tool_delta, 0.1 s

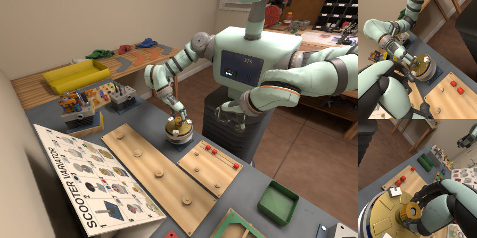R -19 449 511, 0 100 0, 72 -1 -69, 25, tips 13 20 104, 21 58 105, 4 57 105. L 144 357 370, 0 100 0, 72 0 -69, 28, tips 13 -11 90, 13 -67 91, 5 -37 63. Base. Camera 580, -2 66 75, 100 4 0

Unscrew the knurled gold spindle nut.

R500500500500500494485t503530488i498486496m500486494 L500500500500500500499t500500500m500500499 B500500500
